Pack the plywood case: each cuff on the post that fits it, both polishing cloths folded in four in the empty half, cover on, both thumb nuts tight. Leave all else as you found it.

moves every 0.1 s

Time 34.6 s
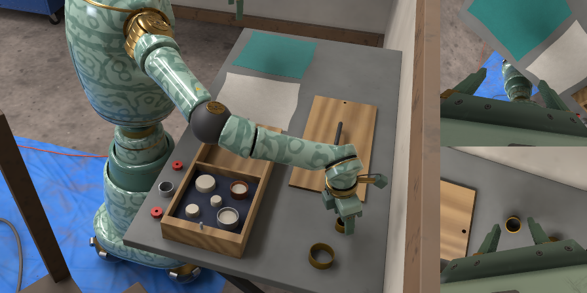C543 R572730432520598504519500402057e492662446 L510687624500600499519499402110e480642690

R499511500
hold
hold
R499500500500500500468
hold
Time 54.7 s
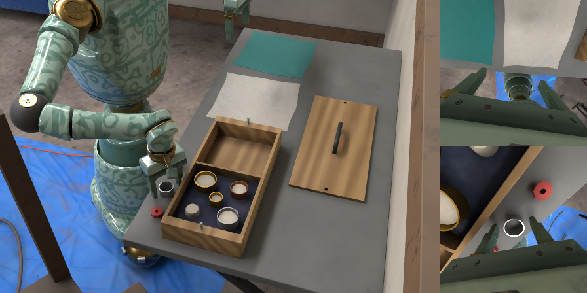C543 R460733463500600500418500443065e389666463 L511687591500600499454499411110e528642662

hold
R500501500
hold
hold
R499501500500500500492
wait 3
R500488500
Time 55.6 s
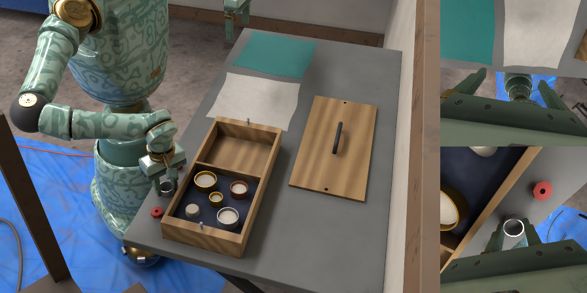C543 R460733463500600500418500443039e388666463 L511687591500600499454499411110e528642662

R500474500
R500462500
R501458499
R509462489
R517473479
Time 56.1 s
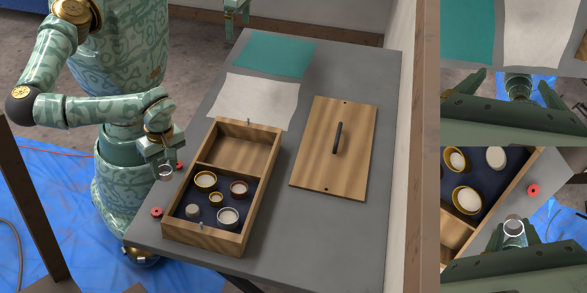C543 R460717462501600500418500443039e389661462 L511687591500600499454499411110e528642662

R525486469
R528497464
R529501462
R528502464
R522505473
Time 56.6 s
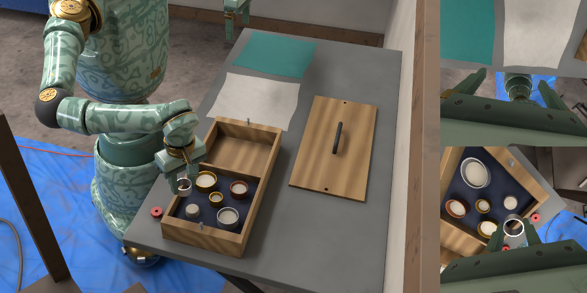C543 R475711443500600501418501443039e406663462 L511687591500600499454499411110e528642661

R514509482
R507508491
hold
hold
R499501500
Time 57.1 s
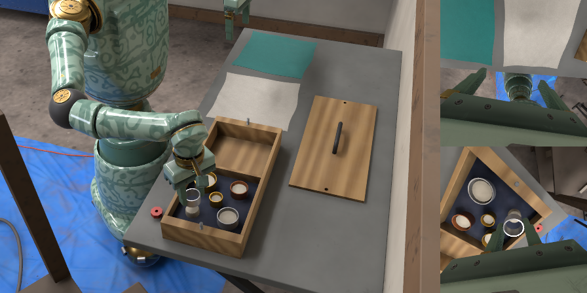C543 R479713438500600500418500443039e411664463 L511687591500600499454499411110e528642661

hold
hold
hold
R499508499
R499516498
R499519499
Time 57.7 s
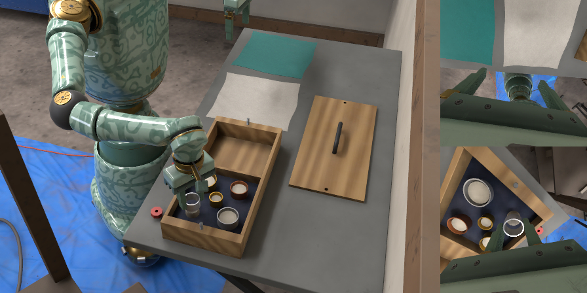C543 R479718438500600500418500443039e411665464 L511687591500600499454499411110e528642662

R499518500
R499517501
R500516501
R500511500
hold
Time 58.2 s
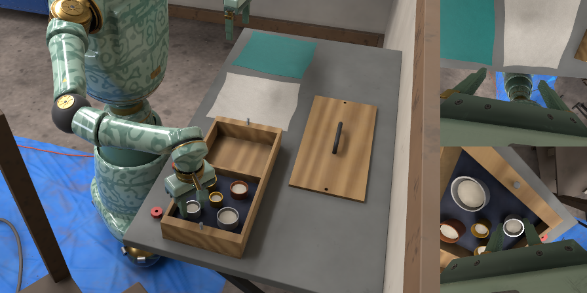C543 R479724438500600500418500443039e411669464 L511687591500600499454499411110e528642662

hold
hold
R499502500500500500510
R499502500500500500508
hold
hold
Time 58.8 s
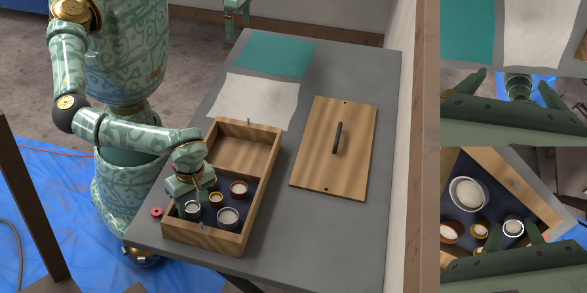C543 R478725438500600500418500443047e411669464 L511687591500600499454499411110e528642662

R500492500 L501502500500502500460
R500479501 L503505500500505500460
R502470506500498500493 L504508500500508500460
R504471513500494500500 L505509500500510500470
R507478520500489500500 L506510500500511500500
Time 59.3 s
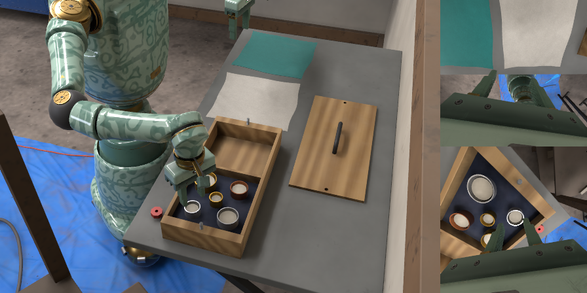C543 R479714440500600500420500440040e411664463 L513689591499600499445499416070e529645661

R509488524500484500500 L506509500500511500500
R510495527500482500500 L506510500500511499500
R511499529500481500500 L506510500500511499500
R511500530500481500500 L506510500500511500500
R511500531501481500500 L506509500500511500500
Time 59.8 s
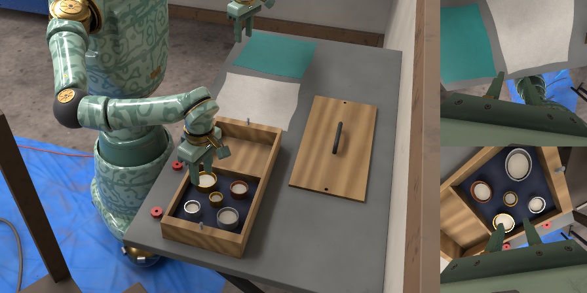C543 R485710454500600499443500418040e414664464 L516694590500600500429499429040e529651662

R511500531501482500500 L506509500500510500500
R511500530500482500500 L505509500500510500500
R511501531500481500500 L506509500500511500500
R511501531500481500500 L506510500500511499500e499513500
R511500531501481500500 L506510499499511499500
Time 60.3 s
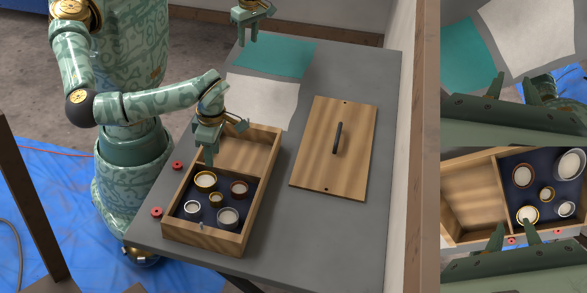C543 R492710470500600500474500403040e420666466 L519698590500600500417499444040e528656662

R510500530501482500500 L505510499500511500500
R511500531500482500500 L505509500500510500500
R511500531500482500500 L506509500500510500500
R511500531500482500500 L507509500500511500500
R511500531500481500500 L506510500500511500500
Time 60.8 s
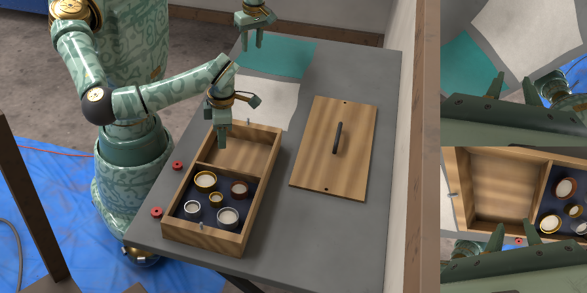C543 R497709485500600500504500400040e428667470 L522702590499600500408499460040e528662661

R511500530500481500500 L505510500500511499500
R511500530501481500500 L505510500500511499500
R511500531501481499500 L506509500500511500500
R511500531500482499500 L506509500500510500500
R511500531500482500500 L506509500500510500500
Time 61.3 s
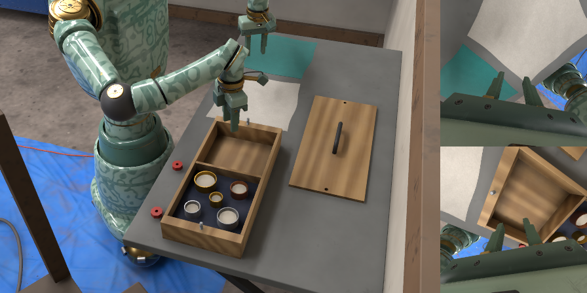C543 R504709502500600500541500409040e438669475 L526708589499600500402499481040e527666661

R511500531500482500500 L505509499500511500500
R511500530500482500500 L506510499500511499500
R511500530500481500500e519506518 L506510500500511499500e498512499
R511501531501481500500 L505509500500511500500
R510502530501482500500 L506509500500510500500
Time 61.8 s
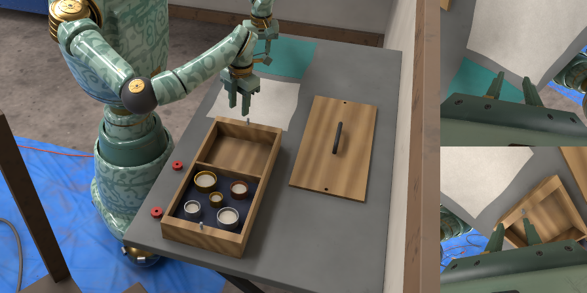C543 R511709518499600500569501428040e449671484 L529712589500600500400500501040e526672660

R510504529500482499500 L506509500500510500500
R510508528500481499500 L505510500500511500500
R509512527500481500500 L505510499500511500500
R509515525500481500500 L506509499499511499500
R508517522500483499500 L505509499499510499500
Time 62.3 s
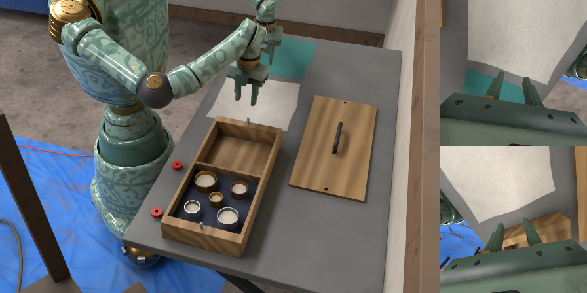C543 R516713533499600500590501456040e457675495 L532717588500600500402500521040e524677660

R506518519500485499500 L505508500500509500500
R504514513500489499500e503514515 L503505500500506500500
L501503500
R500502501500499500500
hold
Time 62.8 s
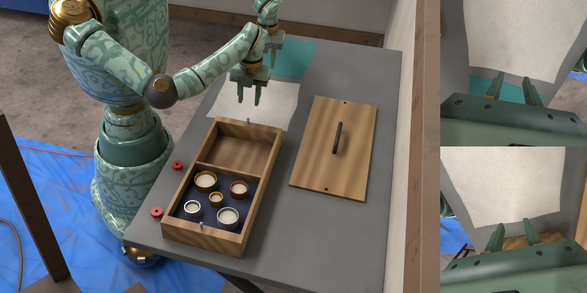C543 R518718538500600500596500471040e458681501 L534719588500600500404500529040e524679659

hold
hold
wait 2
R499513501 L500512500
R500525501 L500523499e493517498
R500531501 L500529499e491521497
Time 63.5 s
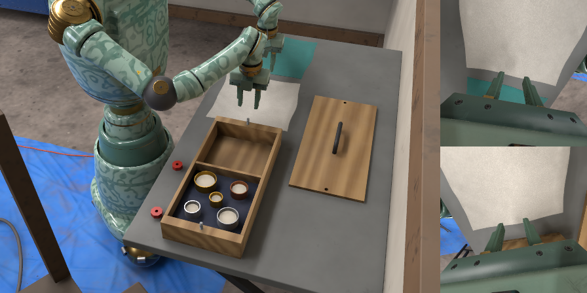C543 R518722538500600500596500470040e457684503 L534722588500600500404500529040e522682659

R500529500 L500528499e491519497
R499524501 L499523499
R499519501 L499517499
R500515500 L500514500
R500512500 L499512500
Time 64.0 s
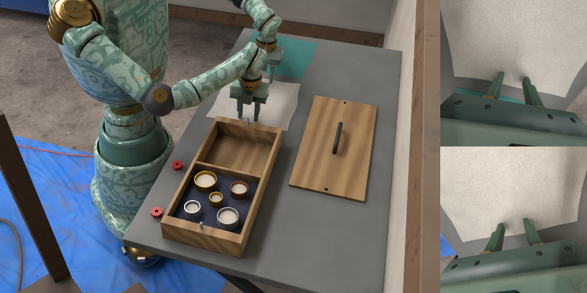C543 R518735539499600500596501471040e455691506 L534734588500600500404500529040e518690658

R499508500 L500508500
R499506500
hold
hold
R499505500
R499504500501500501490 L500504500500500500490
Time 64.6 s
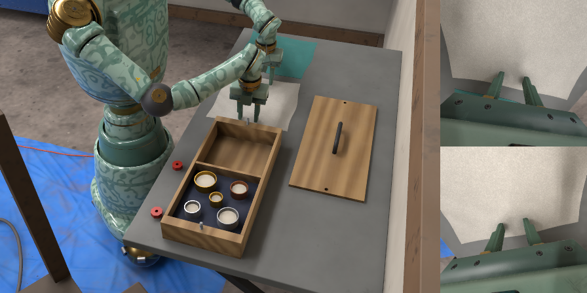C543 R519735539500600500596500470040e455691506 L534735588500600499404500529040e518690658

R500504500
R500504500500500500490 L501504500500500500490
R501504500500500500490
R501504500500500501490 L501504500500500500490
R501504500501500501490 L502504500
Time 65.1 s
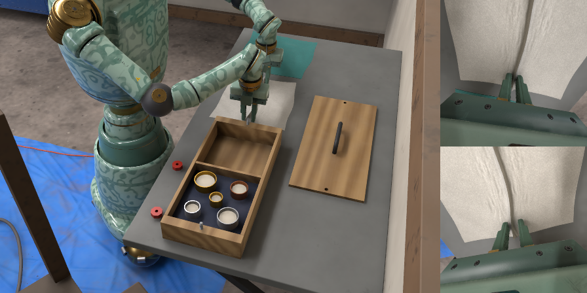C543 R519735538500600500596500470020e455691506 L534735587500600499404501529011e518690658

R501504500501500500490 L502504500500500501495
R501504499500500500494 L502504500500500501495
R501504499500500500495 L502504500
hold
hold
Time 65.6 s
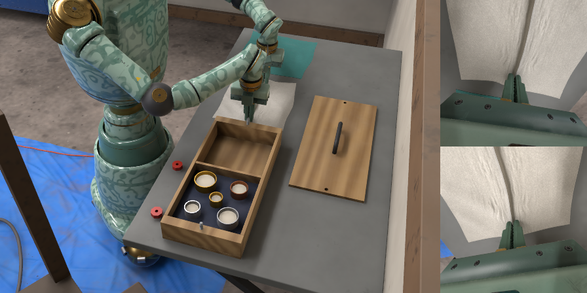C543 R519735538500600500596500471003e455691506 L535735587500600499404500529003e518690658

hold
L501503500
R501500499 L501500500
R501496499 L501496500
R500495500 L500496500
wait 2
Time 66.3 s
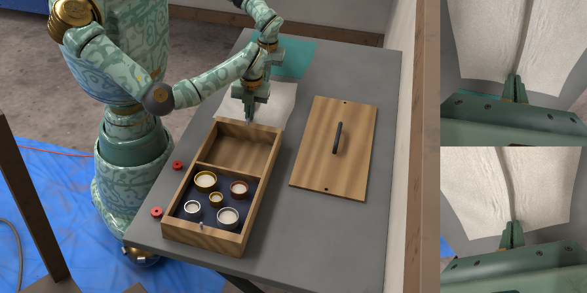C543 R519734538500600500596500471002e455690506 L535734587500600500404500529002e519689658

hold
R503489499 L502488500
R505475499 L504475499
R506467499 L506468498
R505467498 L506467498
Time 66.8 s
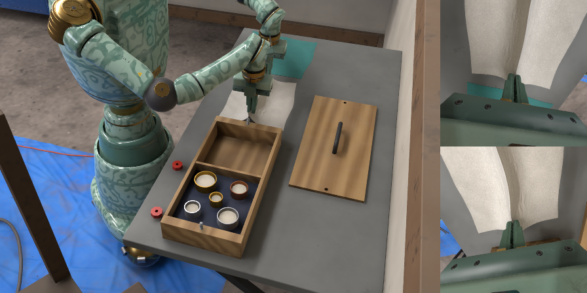C543 R521725538500600500596500471002e458684504 L536725587500600499404500529002e522684657

R506467498 L506466498
R506467498e510476500 L506467499e510477496
R506467499e510476501 L506467499e509477495
R504468499e509475499 L504468499e508476496
R496478500 L496478501
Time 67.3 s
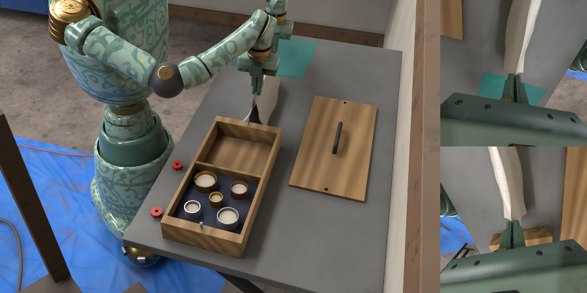C543 R524707537500600500596500471002e463672503 L540707586500600500404500530002e527671656

R487491503 L487492503
R481506505 L481507505
R479516506 L479516506
R478522506500500501500 L479522507
R479523506 L479523506
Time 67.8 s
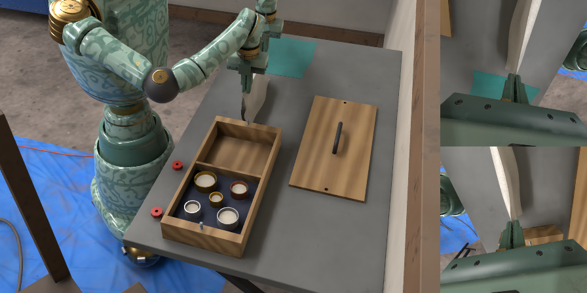C543 R515710539500600500596500470002e459674498 L531710589500600500404500529002e526672660

R479523506 L479523506
R479523506e488520496 L479523506
R479523506 L479523506
R480523506 L479523506e492517506
R480523506 L479523506e491517506
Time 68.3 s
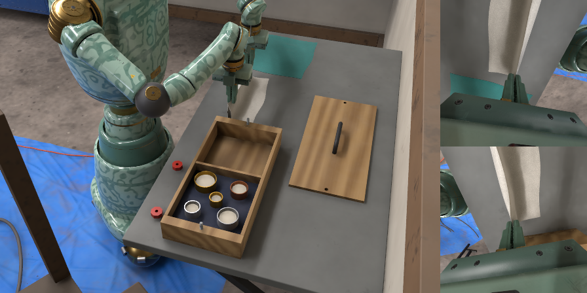C543 R505721543500600500596500470002e452684496 L520722592500600500404500529002e522681664

R479523506 L480522506e491515505
R481520505 L481520506
R483518505 L483518505
R485515505 L485515504
R486513504 L486513504
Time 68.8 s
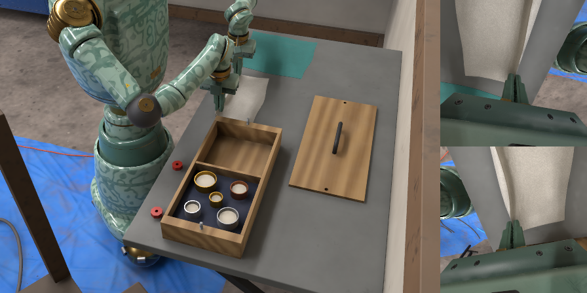C543 R496731546500600500596500471002e446692495 L512731595500600499404500529002e518688667

R491508502 L491508503
hold
hold
hold
hold
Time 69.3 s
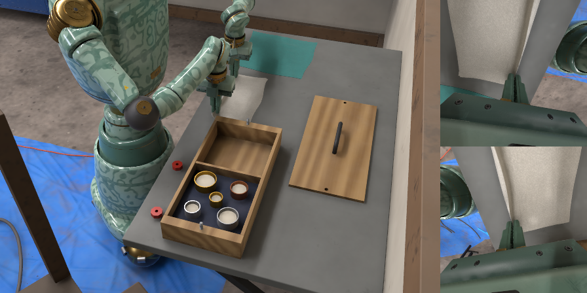C543 R493733546500600500596500471002e445693494 L509733595500600500404500529003e517689668

R500500500500500500517 L500501500500500500517
L500500500
hold
R500498501 L500498500
R501486500 L501486500
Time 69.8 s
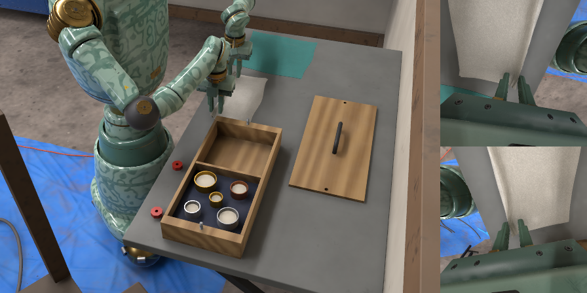C543 R493732546500600500596500470019e445693494 L509733595500600500404500529020e517688667

R502474500500501500525 L503474499500501500525
R502473501500505500500 L508473495500505500500
R500480504501509500500e508483496 L513480492499509500500
R496489508502514499500e504492498 L515489489498514501500
R493494511503517499500 L515495487497517501500
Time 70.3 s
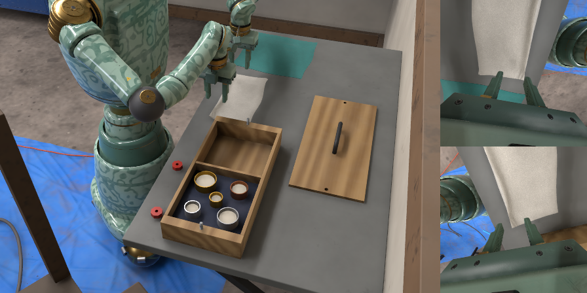C543 R494721548501600502591500459044e449684492 L514721592499600498409500541045e522681664

R492498512503518499500 L513498486497519501500e499508489
R494498512503519498500 L511498486497519502500e499508487
R495498513502519498500 L510498486498518502500e500506486
R496498514502518498500 L509498485498518501500
R498498514502518498500 L508498485497519502500
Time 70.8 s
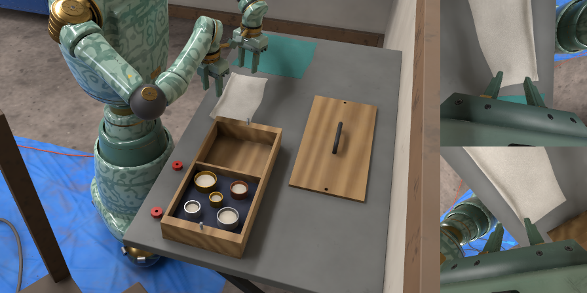C543 R491719555506600505572499431044e451682492 L520719584494600495428499569045e521685657

R499498514503518498500 L507499485497518502500
R501498513502519498500 L506499485498518502500
R502498512502519498500e507496507 L504498485498519502500
R503499512502519498500 L503498486498519502500
R504499513502518497500 L503498486498518502500
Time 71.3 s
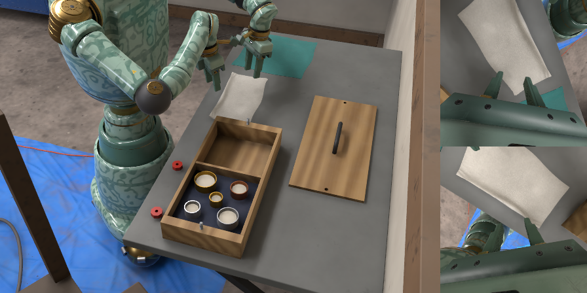C543 R492718562511599506544500410044e454680495 L522718577488599494456500590045e521686649

R506498511501518497500 L502498487499518502500
R507498511501518497500 L501499487499518502500
R508499510501519497500 L499499488499518503500
R509499509500519497500e510494511 L499499489499518503500
R510499508500518497500 L498499490499519503500e503492485
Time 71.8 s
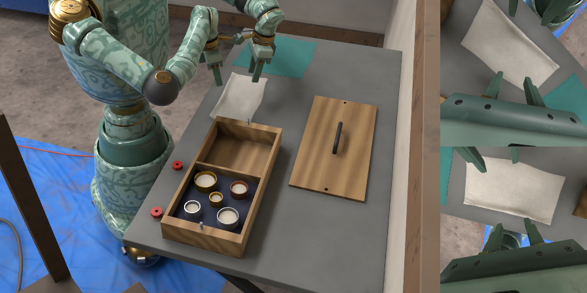C543 R495717566518598503515500401044e459676500 L523717570482598497485500599045e521686640

R510499508500518497500 L498499490500519503500e504488486
R511499507500518497500 L498498491500518503500e505486487
R511499505500518497500 L497498492500518503500e504487487
R511499504500517497500 L497499494500517502500e504487489
R510499503500516497500 L497499495500515502500
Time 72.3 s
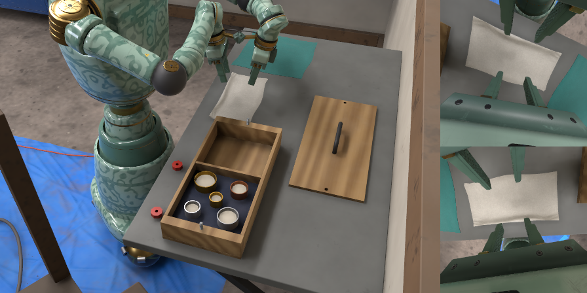C543 R501716570523597496482500402044e464672505 L522716566477597505519500598045e523680633

R506500503500510498500 L498500497500509501500
R502500501
hold
hold
hold
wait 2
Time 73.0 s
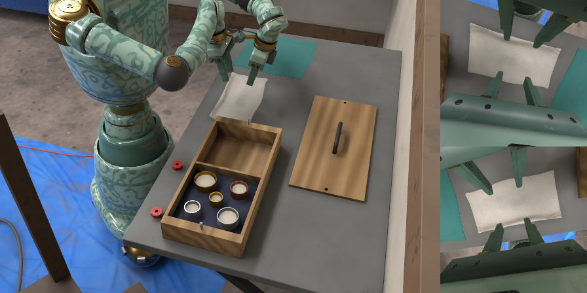C543 R504716570524597493470501405044e465670507 L521716565476597507530500596045e523679631

R501513499 L501513499
R502525498 L502526498
R503533498 L502533498500501500500
R503532498 L503532498500501500500
R502527499500501500500 L502527499
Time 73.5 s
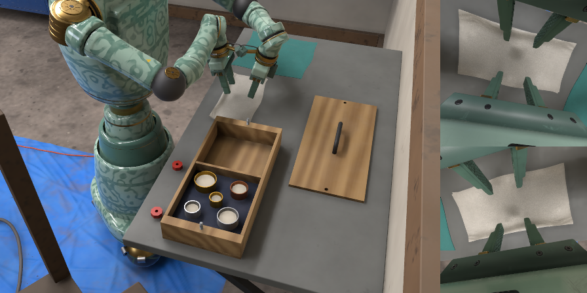C543 R505729569524597493470500405044e462679507 L523729564476597508530500595045e519687630

R501521499 L501521500
R500517500 L500516500
R500513500e495510502 L499513500
R499508500 L500508500
hold
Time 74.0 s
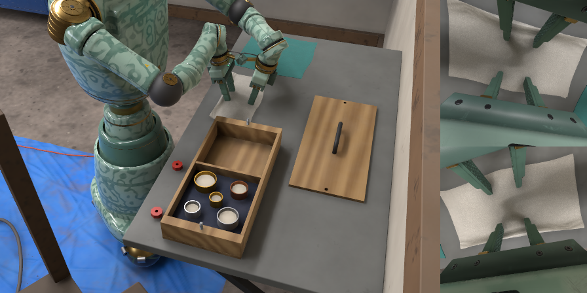C543 R505735569524597493470500405044e460684509 L523734564476597507530500595044e516691629

L500505500
hold
R500504500500500500490 L500505500500500500490
R500504499
R500504499500500501490 L499505500501500500490
R499504498500500501490 L499505499501500500490
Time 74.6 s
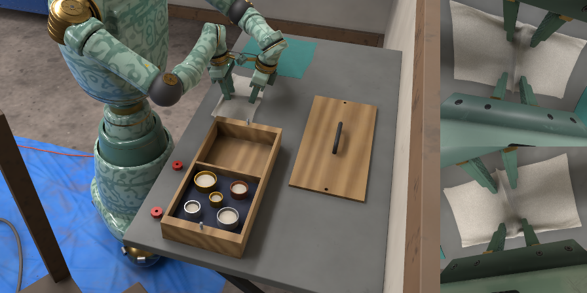C543 R505735569524597492470500405033e460684508 L523734563476597507530500595025e516691629

R499504498500500500490 L499505499500500500490
R499504498500500500490 L499505499500500500490
R499504498500500500490 L500505499500500500492
R499504498500500501492 L500505499501500500492
R499504498500500501493
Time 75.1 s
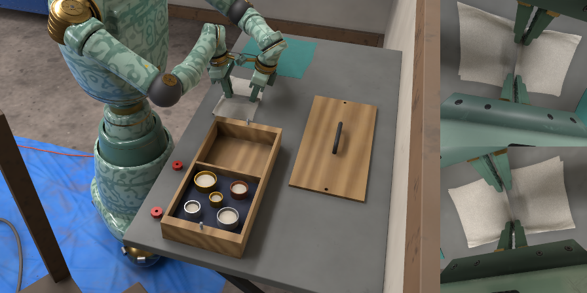C543 R505735569525597492470500405007e460684508 L523734563476597507530500595006e516691628

hold
hold
hold
R500503499 L499504500
R500499499 L499500500
R499496499 L500496500
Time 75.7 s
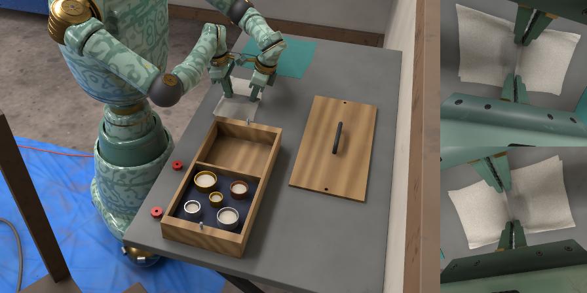C543 R505734568524597492470500405005e460684507 L522734562476597508530500595005e516691628

R499496500500500500495 L500496500500500500495
hold
hold
R500500500
hold
